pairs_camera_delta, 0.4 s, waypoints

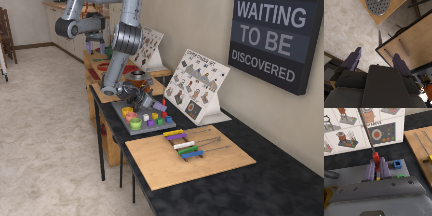R 2 -3 1378, 78 36 51, 38 38 -84, 15. L -424 -359 1854, -1 91 41, 90 19 -40, 94. Base. Camera 633, 1 -91 -41

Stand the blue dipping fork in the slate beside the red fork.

R: position x=-2 y=-1 z=-2 rotation rx=-0.1 ry=-0.3 rz=+0.8 grip=+7 | L: position x=+0 y=+0 z=+0 | base forward=+0 left=+0 turn_left=+0.0
